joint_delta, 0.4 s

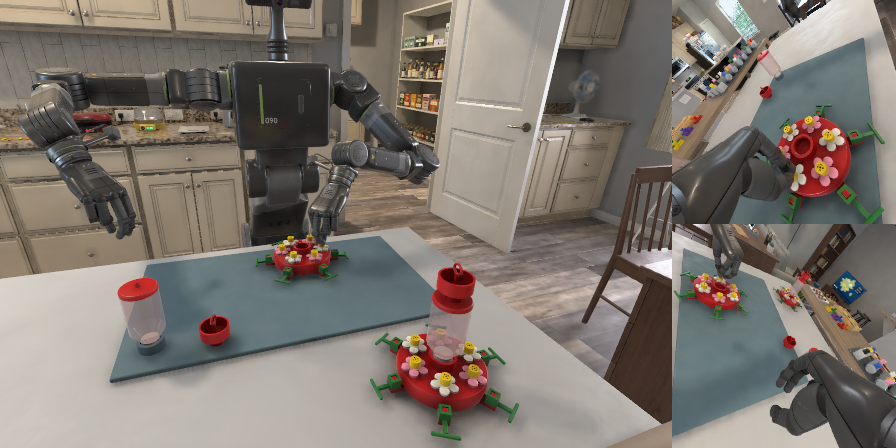R joints 111 87 -120 102 112 -50 -40, 408 -409 165, -1 1 -100, 71 70 0, 24, tips 15 27 125, 23 66 125, 6 67 125, -10 40 66, -22 39 60. L joints 43 33 -62 119 40 -71 22, 384 24 77, 1 0 -100, -66 75 -1, 0, tips 15 -41 124, 23 -49 125, 6 -54 125, -10 -41 64, -21 -39 58. Torso joints 328. Base. Camera 1160 -194 462, -87 29 -39, 31 95 2

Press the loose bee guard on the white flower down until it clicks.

R500498500498501500500501t500500500i501500500m500500500r500500500l500500499 L482508494489490525491500t502489496i500502498m499505497r500500496l500500497 B500500500
